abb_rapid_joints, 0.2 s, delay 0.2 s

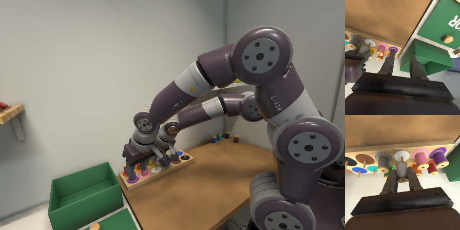R joints -50 46 13 49 -30 50 58, 527 241 888, 55 7 -83, -13 99 -1, 30. L joints 33 -7 23 109 20 31 -37, 414 375 942, 46 9 -88, -18 98 1, 41. Torso joints 540. Base. Camera -58 519 1246, 81 -52 -25, -55 -83 -7
T_ROB_R: MoveAbsJ [-50.4,46.2,12.9,48.8,-29.9,50.2,57.6], vmax, fine, tool0;
T_ROB_R: g_MoveTo 30.0;
T_ROB_L: MoveAbsJ [33.2,-7.4,23.0,108.5,19.6,31.2,-37.4], vmax, fine, tool0;
T_ROB_L: g_MoveTo 41.3;
Set_torso [539.7];
Set_base [0.0,0.0,0.0];

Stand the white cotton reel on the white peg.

T_ROB_R: MoveAbsJ [-49.9,48.9,11.5,46.2,-29.5,50.6,56.4], vmax, fine, tool0;
T_ROB_R: g_MoveTo 27.3;
T_ROB_L: MoveAbsJ [33.2,-7.4,23.0,108.5,19.7,31.3,-37.5], vmax, fine, tool0;
